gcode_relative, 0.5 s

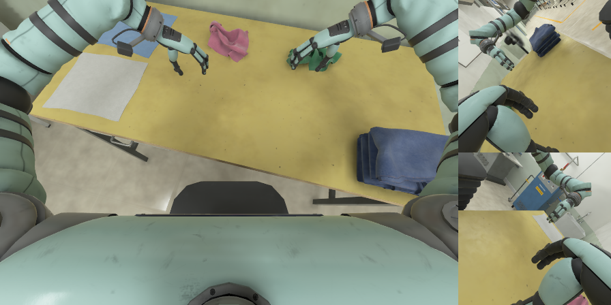R 504 -217 988, 0 13 -99, 1 99 13, 62, tips 13 2 105, 18 77 105, 4 77 105. L 494 114 980, 0 -11 -99, 0 99 -11, 56, tips 13 -5 104, 17 -74 105, 4 -73 105. Base. Head 0 63. Camera 129 9 1325, 32 -1 -95, 0 -100 1

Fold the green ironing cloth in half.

T1 G91 G1 X0.2 Y-3.1 Z-0.9 A0.3 B-0.1 C0.0 S61.8
T2 G91 G1 X0.2 Y-3.0 Z0.2 A0.3 B-0.1 C0.0 S56.0
M100 (base) -0.8 -1.3 -0.1
